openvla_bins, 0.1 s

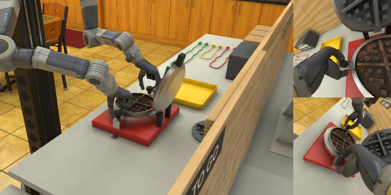R -111 58 1121, -3 89 46, 60 -36 72, 34, tips 16 22 124, 23 71 125, 6 72 125, -10 42 57, -22 42 51. L 10 -47 1322, -4 88 47, -100 -4 -1, 37, tips 15 -21 125, 24 -73 125, 6 -73 125, -10 -41 61, -22 -40 55. Base. Camera 1484, 3 -88 -47

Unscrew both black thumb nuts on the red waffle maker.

127 128 129 127 157 144 91 128 128 128 128 128 128 128 128 128 128 128 128 128 129 130 128 128 128 127 157 144 97 128 128 128 128 128 128 128 128 128 128 128 128 128 128 129 128 128 128
